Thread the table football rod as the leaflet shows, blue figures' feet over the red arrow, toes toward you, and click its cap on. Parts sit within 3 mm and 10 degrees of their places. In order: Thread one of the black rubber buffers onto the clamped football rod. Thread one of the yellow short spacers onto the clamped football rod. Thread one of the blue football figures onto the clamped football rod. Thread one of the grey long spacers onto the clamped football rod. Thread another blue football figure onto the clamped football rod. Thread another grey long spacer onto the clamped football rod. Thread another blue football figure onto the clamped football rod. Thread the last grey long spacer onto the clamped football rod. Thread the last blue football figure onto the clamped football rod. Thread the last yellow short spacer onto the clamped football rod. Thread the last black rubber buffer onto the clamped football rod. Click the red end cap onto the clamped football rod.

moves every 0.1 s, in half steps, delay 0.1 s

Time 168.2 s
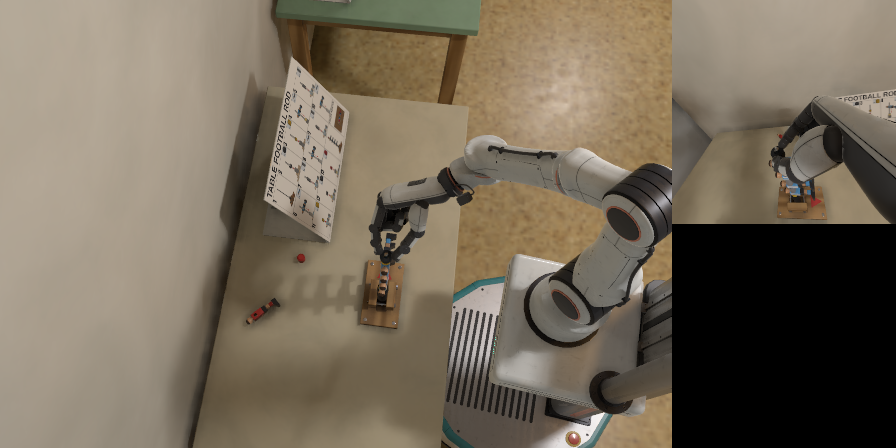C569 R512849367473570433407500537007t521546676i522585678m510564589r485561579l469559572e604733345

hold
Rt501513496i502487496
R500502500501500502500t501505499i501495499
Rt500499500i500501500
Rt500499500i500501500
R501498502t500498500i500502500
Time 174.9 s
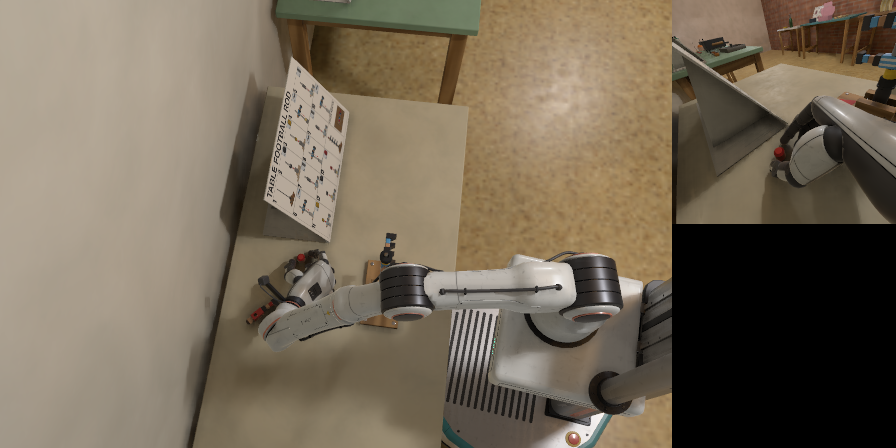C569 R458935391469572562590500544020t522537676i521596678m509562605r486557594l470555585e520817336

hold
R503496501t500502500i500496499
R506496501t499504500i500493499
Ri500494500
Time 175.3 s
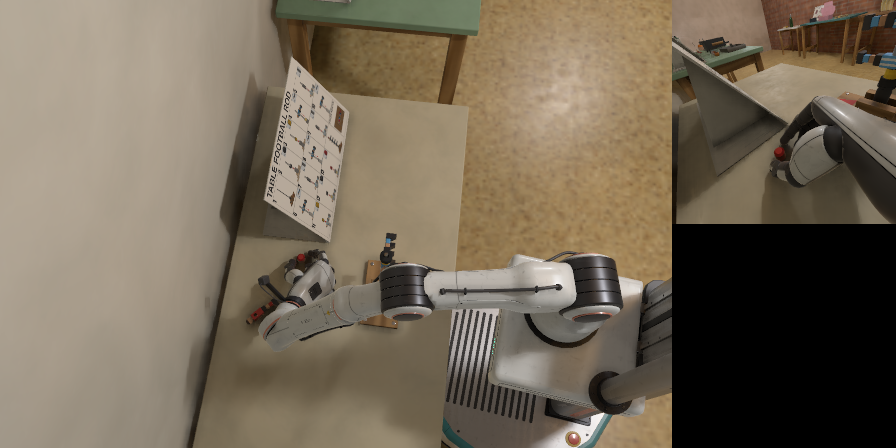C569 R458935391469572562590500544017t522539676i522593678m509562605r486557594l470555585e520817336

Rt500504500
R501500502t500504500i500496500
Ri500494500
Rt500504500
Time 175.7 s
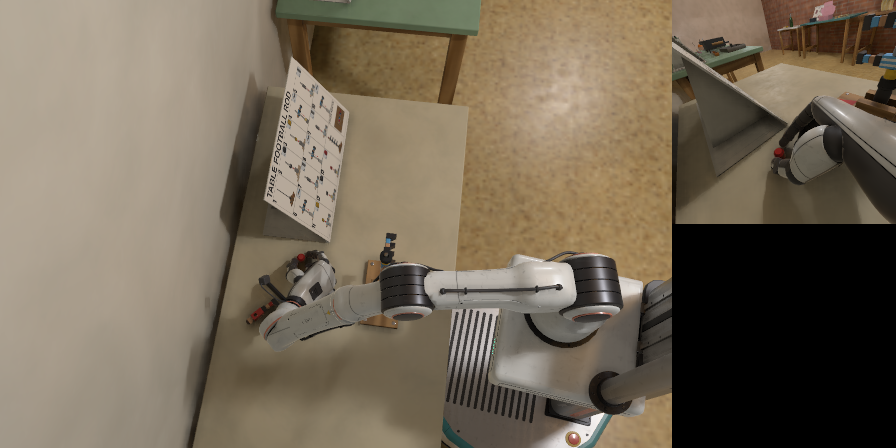C569 R458935391469572562590500544009t521544676i522587678m509562606r486557594l470555585e520817336

Rt500504500i501495500
Rt500499500i500498500
Rt501507498i502491497m500500498r500500498l500500499
R503496501t502516495i503483494m500499495r500500496l501500496
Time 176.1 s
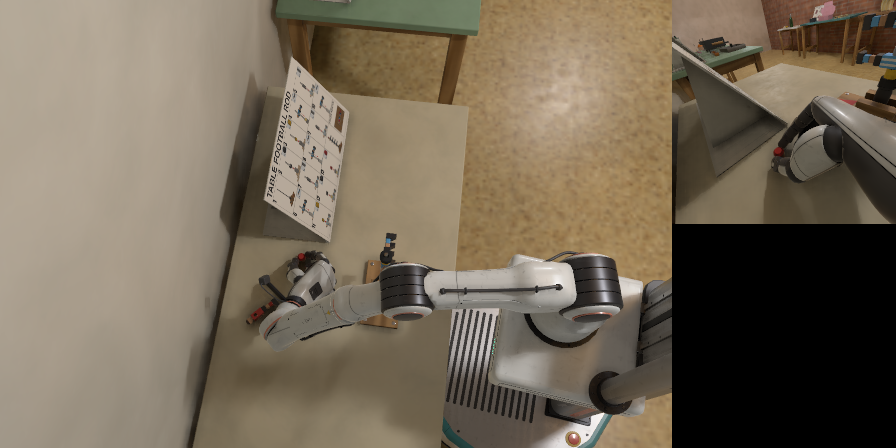C569 R458935391469572562590500544007t521544677i522584678m509562605r486557593l470555584e520817336

R503482501t502523493i503479492r500500496l501501496
R500464500500498500500m500500495r500500496l501501496
R498444494500488500500t502522493i503480493m500500495r500500496l501501496
R499430488500476500500r500501496
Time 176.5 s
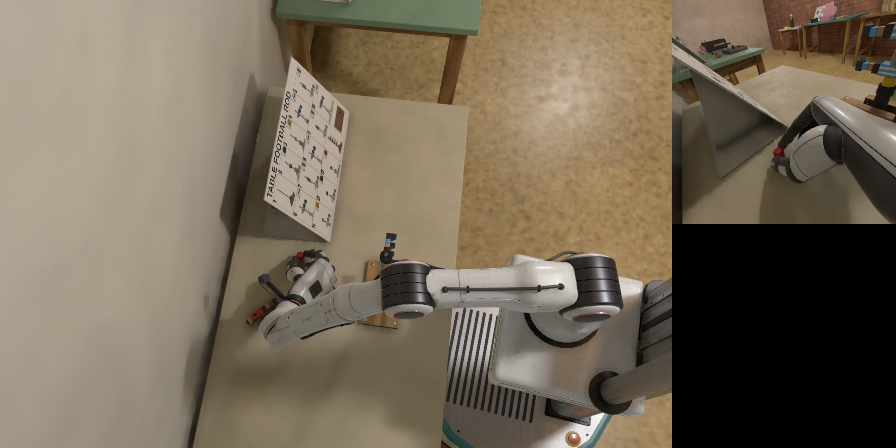C569 R458928390467572561588500548005t521546676i522582678m509562599r486557588l470556579e520809335

R493420483500464500500m500500496r500501496l501501497
R483414483500454500500m500500496r500501496l500501497
R479410490500448500500
R478406500500448500500m500500496r500501496l500501497
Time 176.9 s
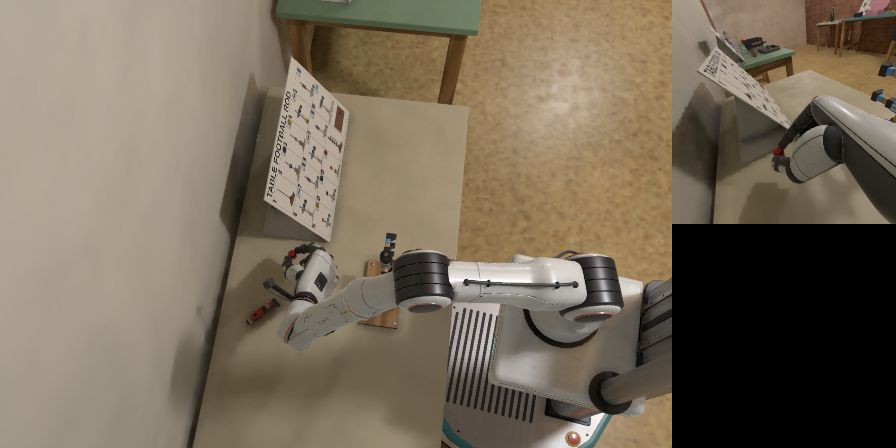C569 R453910386448572546567500575005t522546676i522583678m509562594r486558583l470558575e528784334

R484400511500446500500m500500496
R491394518503446501500
R503394525501448502500m500501497r499502498l500501499
R511394526500450500500
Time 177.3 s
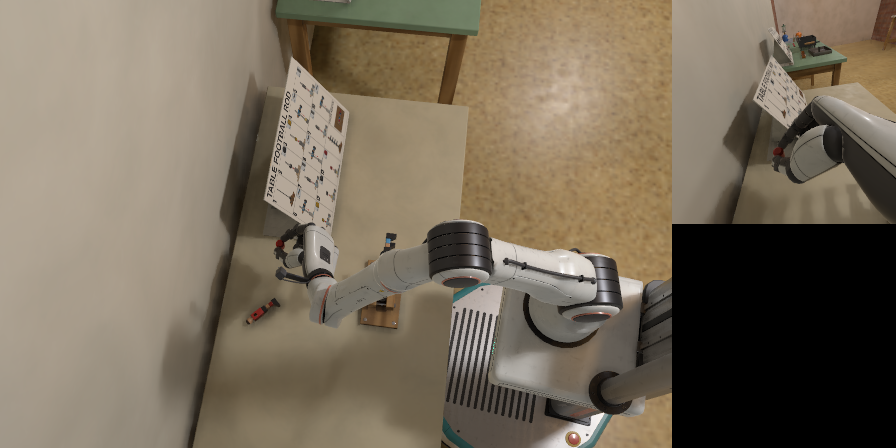C569 R450888388434572522531500595005t522546676i522583678m509563590r486559580l469559573e544761340

R521400524500452500500
R531406520501454502500
R536418514501458502500
R538426513500462500500
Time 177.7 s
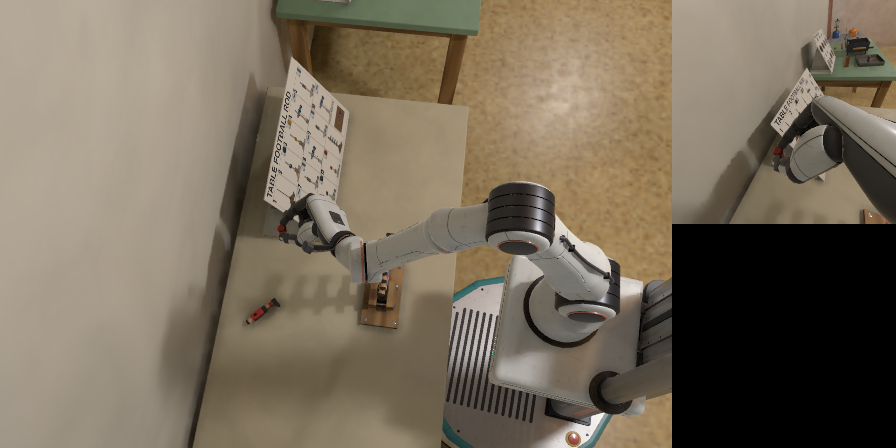C569 R455869390431572498496500600005t522546676i522583678m509563589r486560580l469559573e566744347

R537438508500468500500
R538446506498472501500
R536456502498476501500
R534462501501478502500
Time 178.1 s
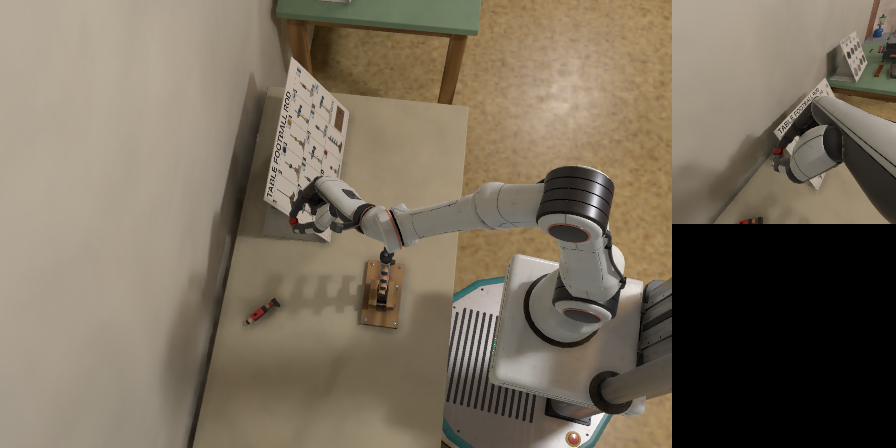C569 R464857390433572482474500597005t522547676i522583678m509563589r486560580l469559573e583737347

R529470500501482502500
R525472497498482501500
R525474497498484501500
R527476496500486500500
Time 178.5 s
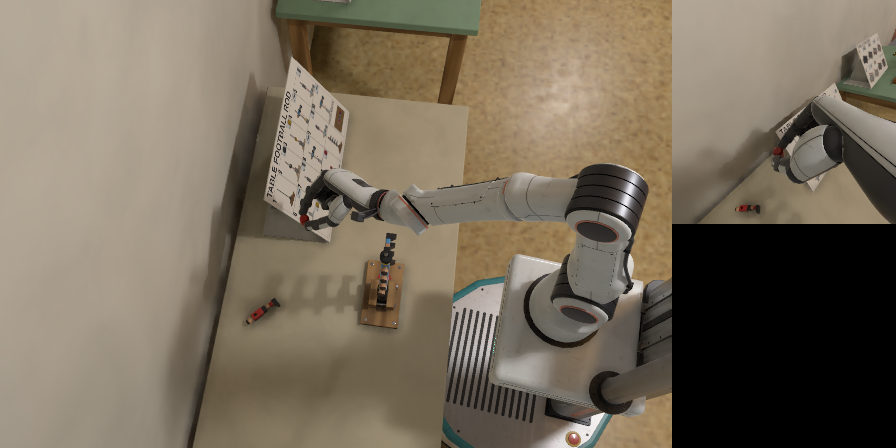C569 R470851389436572474462500592005t522547676i522583678m509563589r486560580l469559573e592735346

R525480495500486500500
R524480496500486500500
R524482493500484500500
R528482491500484500500
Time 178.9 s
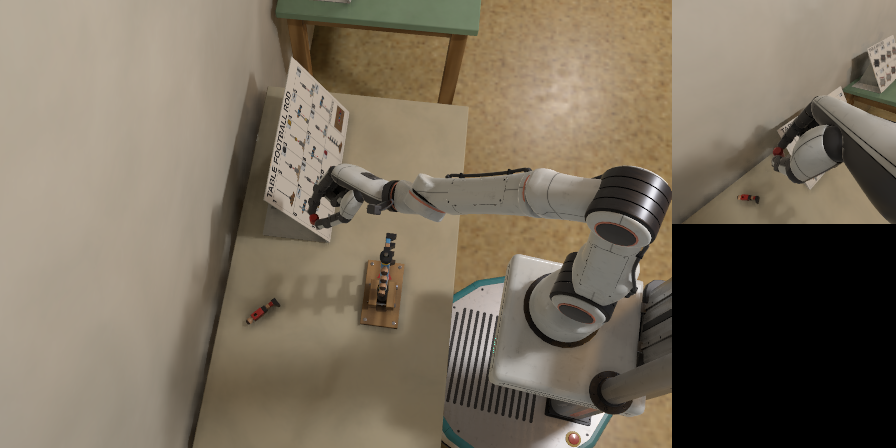C569 R475847387439572467452499588005t522547676i522583678m509563589r486560580l469559573e598733344

R534480489500482500500
R540478487500480500500
R549476483499474498500
R562472477499468498500
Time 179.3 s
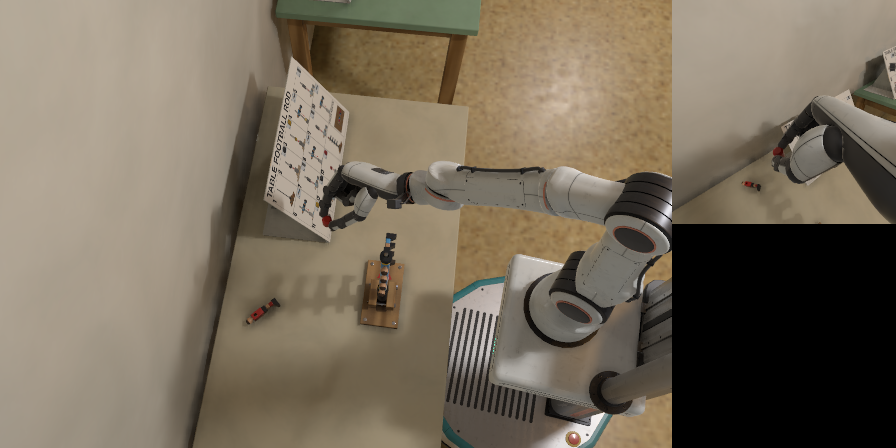C569 R484842384444572459440499580005t522547676i522583678m509563589r486560580l469559573e606733340

R578472466499462498500
R593474455499454498500
R591482452499452498500
R580492454499454498500
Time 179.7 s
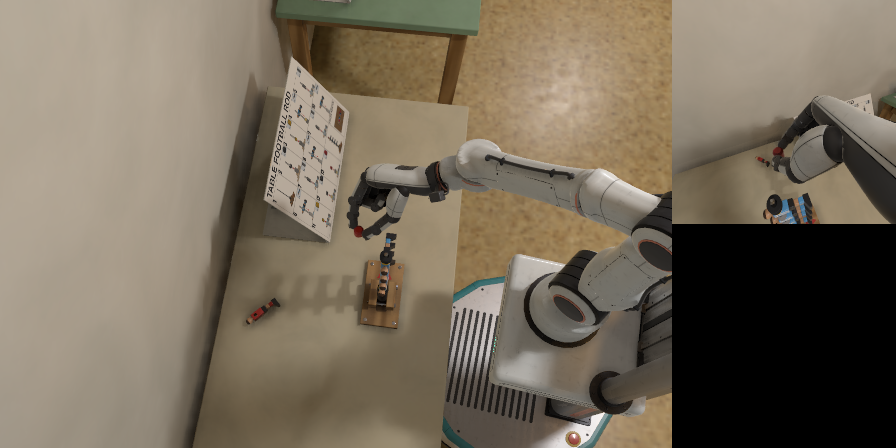C569 R503837374459572445419499559005t522547676i522583678m509563589r486560580l469559573e614733332

R556500461497460499500
R534504472497466499500
R513512484497478499500
R500516490497488499500
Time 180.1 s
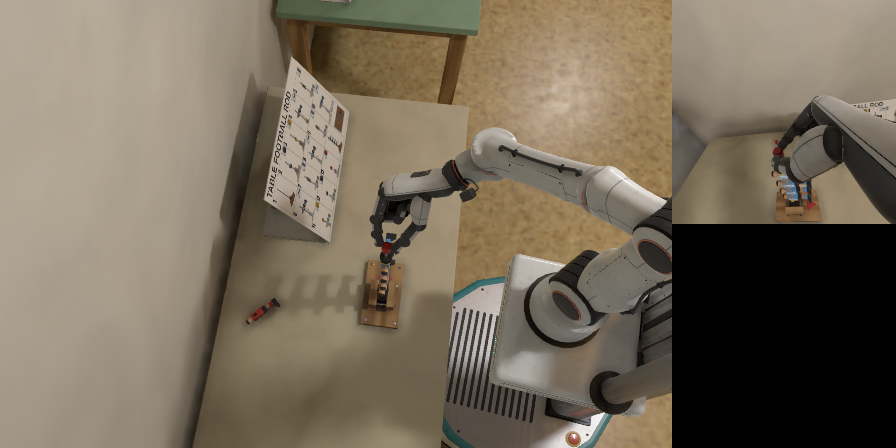C569 R512838367472572437408499539005t522547676i522583678m509563589r486560580l469559573e612733333

R498512494
R499504498
hold
hold
hold
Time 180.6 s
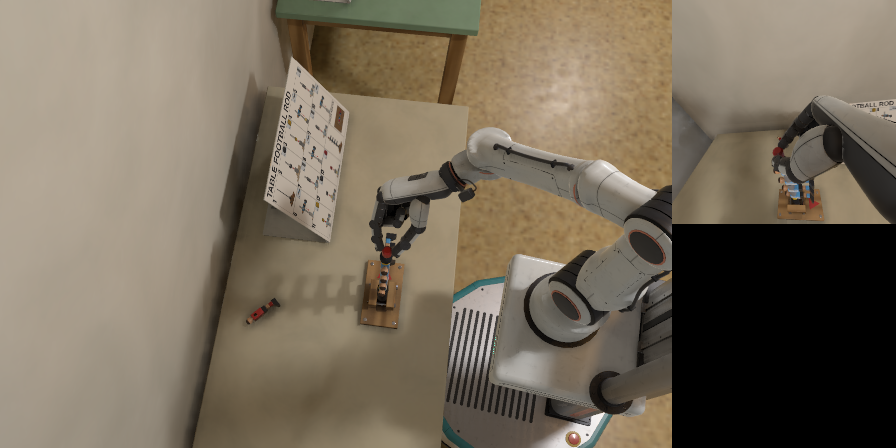C569 R512840366474572435407500537005t522547676i522583678m509563589r486560580l469559573e610733336

hold
R499500498
hold
hold
R500500500
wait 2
R499500503
R502504506
R502506506
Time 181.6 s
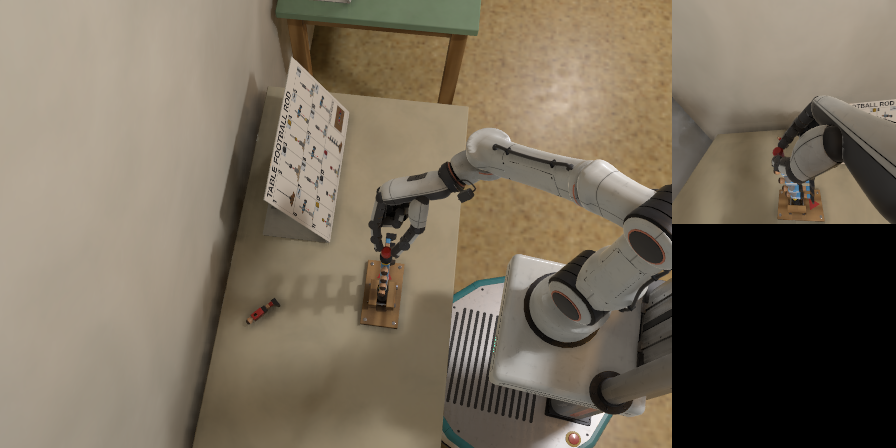C569 R512840366474572435407500537005t522547676i522583678m509563589r486560580l469559573e610733336

R499506503
R500508500
R500508500
R500508500
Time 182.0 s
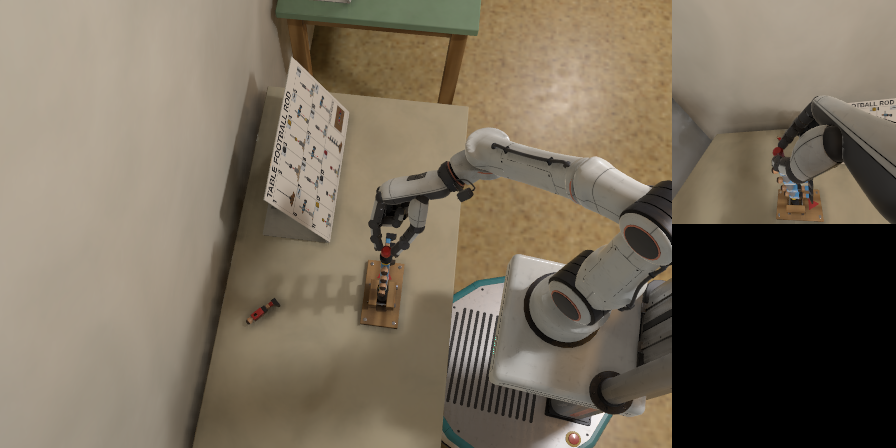C569 R512842367474572435407500537005t522547676i522583678m509563589r486560580l469559573e609733338

R500508500
R502508499
R502508499
R500506500
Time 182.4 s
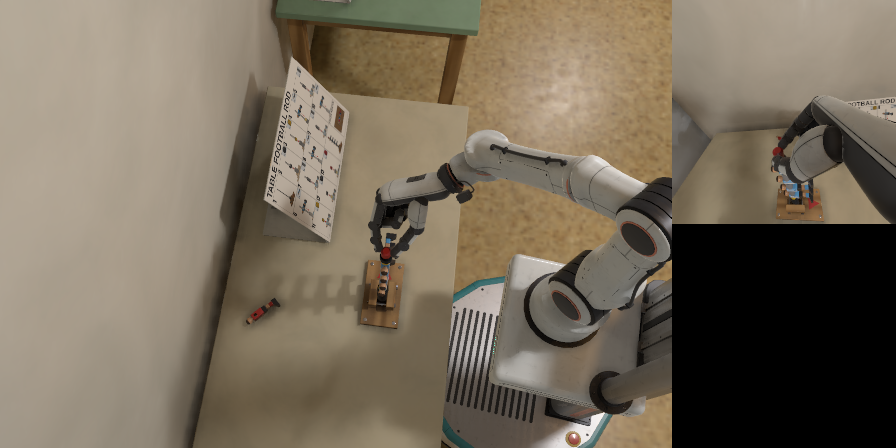C569 R512844367474572435407500537005t522547676i522583678m509563589r486560580l469559573e608733339

hold
hold
R503502501
R503506501
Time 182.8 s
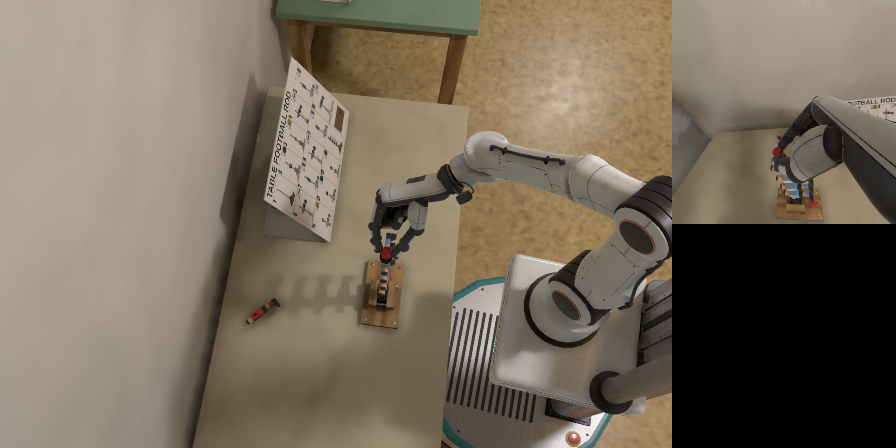C569 R512844367474572435407500537005t522547676i522583678m509563589r486560580l469559573e607733339

R502508499
R500508500
R502510499
R502512499
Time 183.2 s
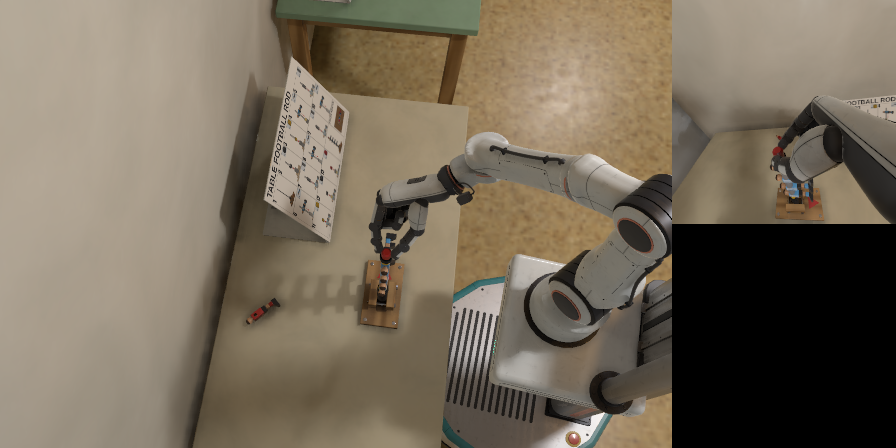C569 R512845367474572435407500537005t523547676i522583678m509563589r486560580l469559573e607733341

R501514497
R501516497
R501514497
hold
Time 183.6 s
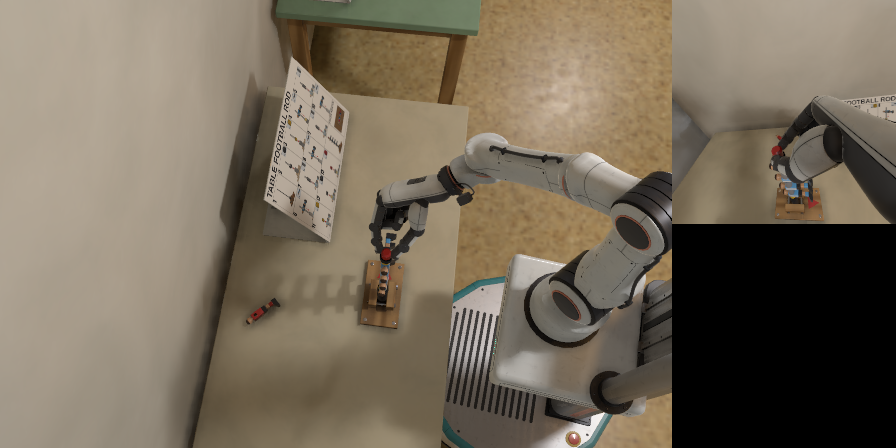C569 R512847367474571435407499537004t524547676i523582678m509563589r486560580l469559573e606733342

hold
R499504496
R499500496
R499500496
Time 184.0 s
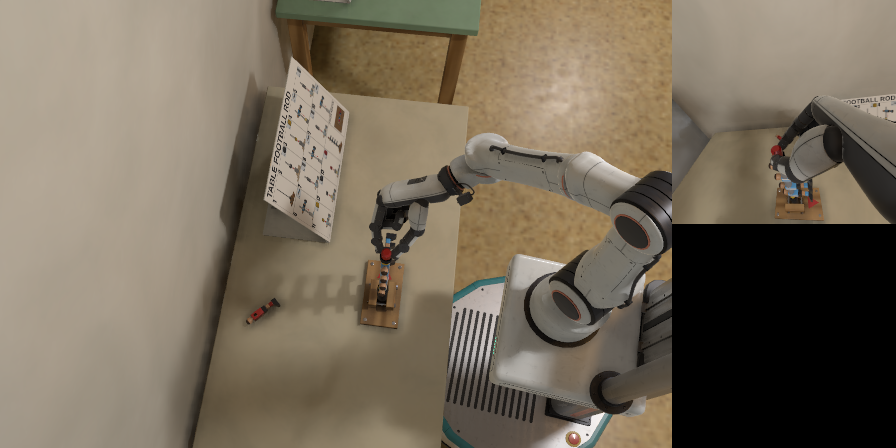C569 R512846367474571435407499537004t524547676i523582678m509563589r486560580l469559573e606733341

R499498496
R501498497
R501498497
hold
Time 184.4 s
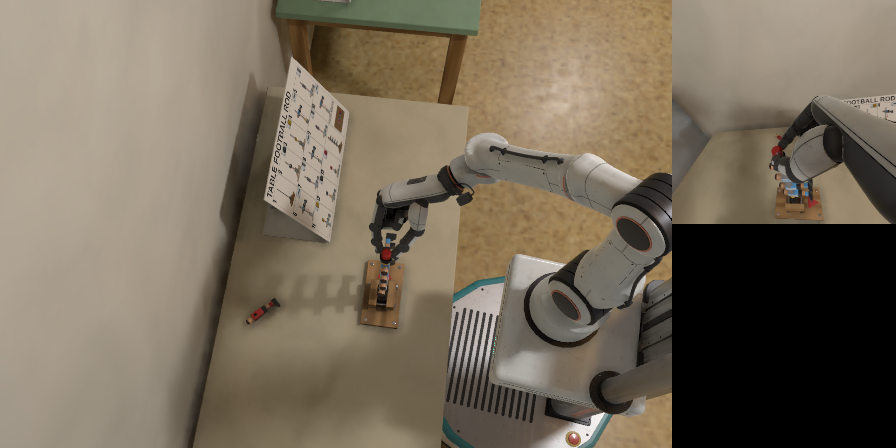C569 R512846367474572435407500537004t523547676i523582678m509563589r486560580l469559573e607733341

hold
Rt500510497i502490496
R501500497t501500500i500499500
Rt500499500i500501500
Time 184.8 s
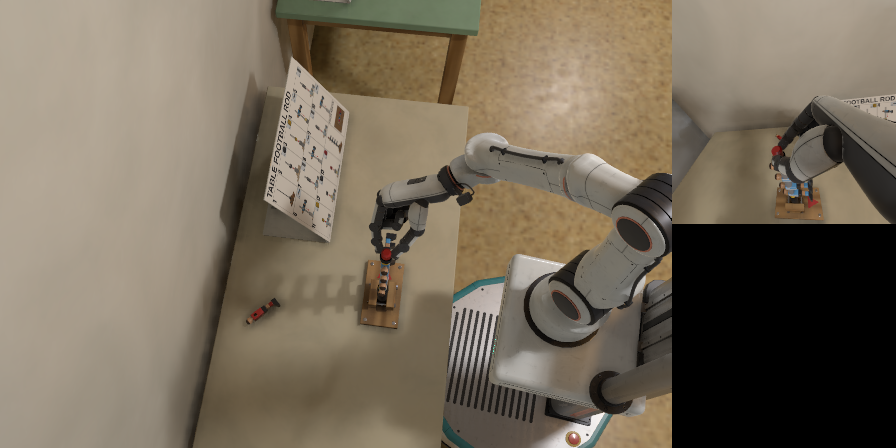C569 R512846367474572435407500537005t522547676i522583678m509563589r486560580l469559573e607733340

Rt500498500i500501500
Rt500498500i500501500
Rt501497500i500502500
Rt500491500i499511499m500499506r500500504l501498503
R501500502t500489500i499517499r500498505l501496505
R504498509t499492501i499513500m500499511r500498511l501497508
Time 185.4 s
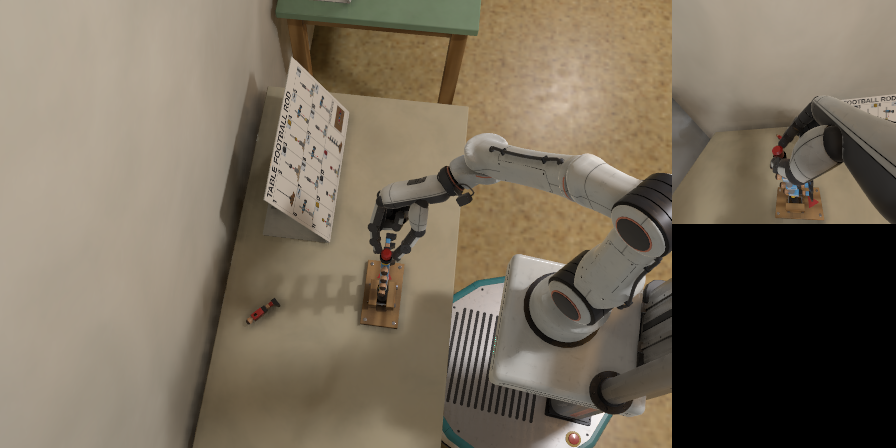C569 R512846367474572435407500537016t522539676i522591678m509562592r486559582l469558574e606733341

R508494522i499505501l500499505
R513488537m499500508l500500503
R520482550m500500503r500500503l500500502
R523474557i500499500m500500503r500500503l501500502
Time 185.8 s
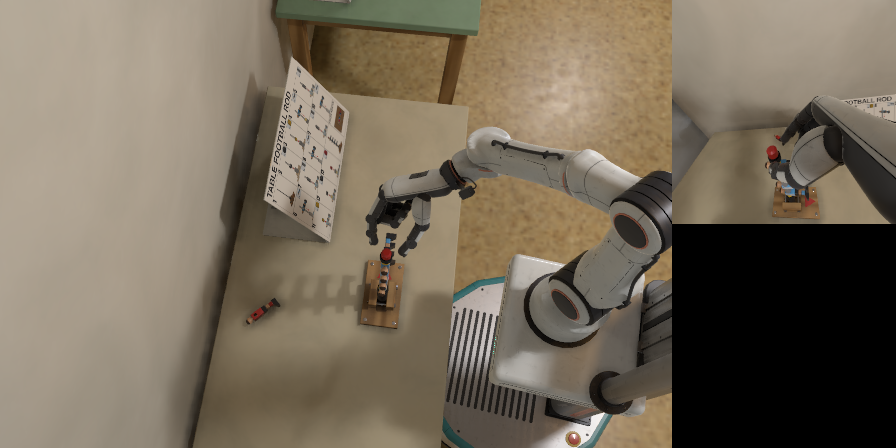C569 R514844373474572435407499537026t522534677i521600678m509562602r486558591l469556581e606733343

R524468559m500500503l501500502
R519468552l501500502
R516472545l500500502
R513478533
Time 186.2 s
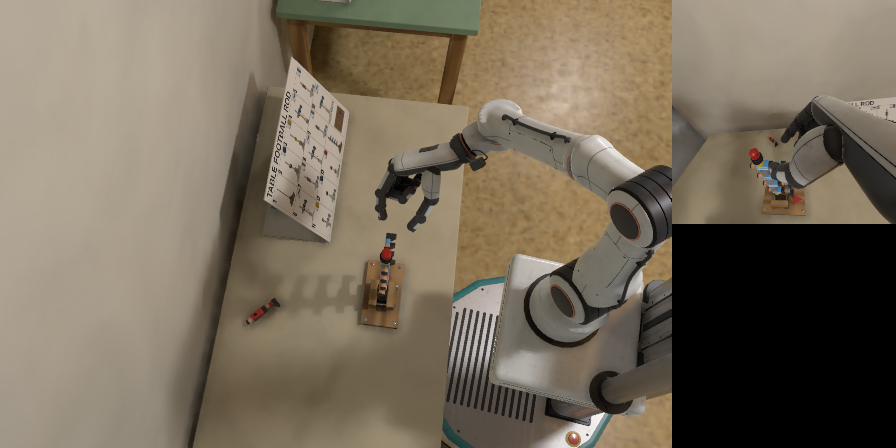C569 R519838385473571435407499537026t522534677i521600678m509561605r486558594l470556583e605733345

R509484520
R505490511
hold
hold
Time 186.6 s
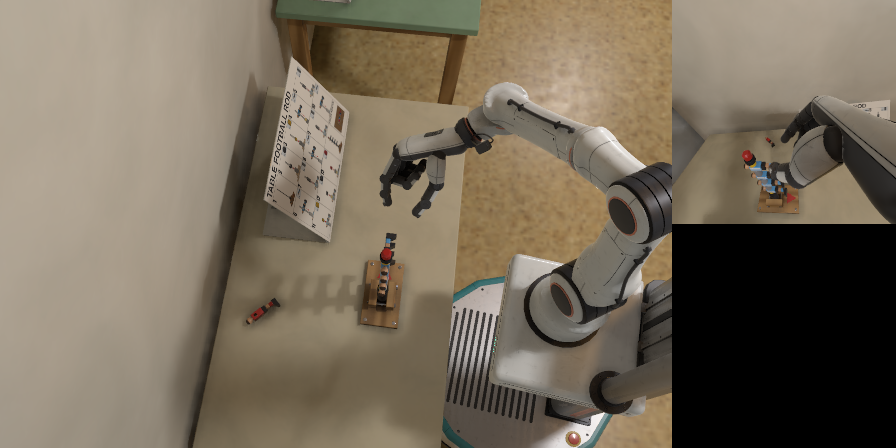C569 R521835389474572435407500537026t522534677i521600678m509561605r486558594l469556584e605733346

hold
hold
hold
hold
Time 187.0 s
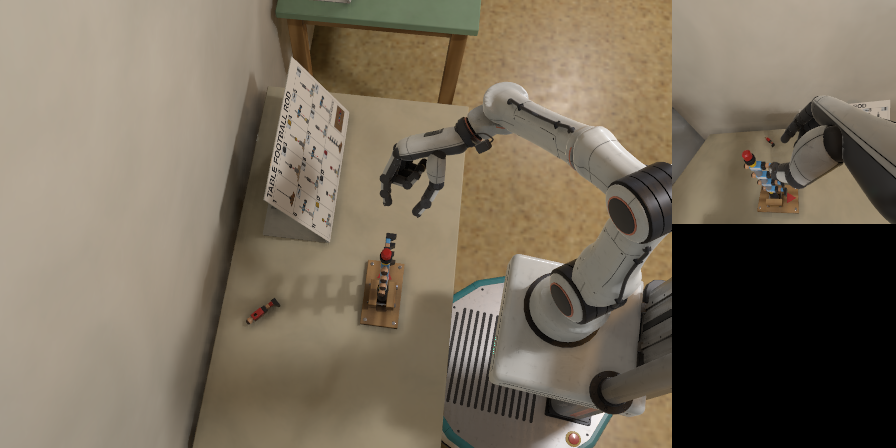C569 R521835389474572435407500537026t522534677i521600678m509561605r486558594l469556584e605733346

hold
hold
hold
hold
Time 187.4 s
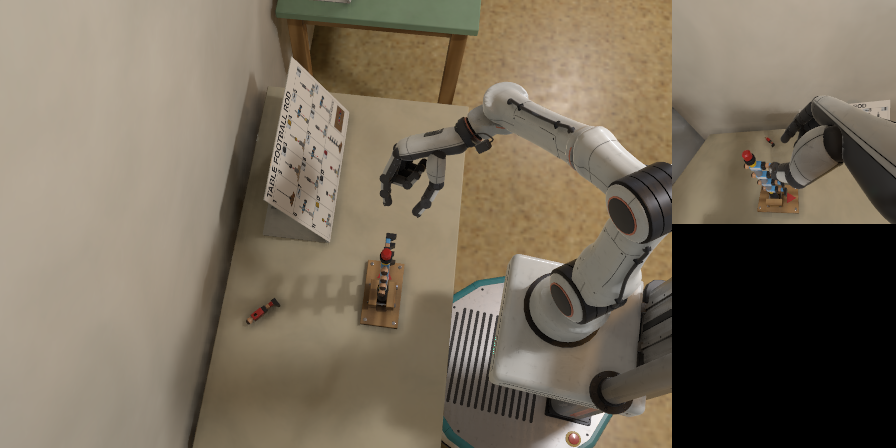C569 R521835389474572435407500537026t522534677i521600678m509561605r486558594l469556584e605733346

done
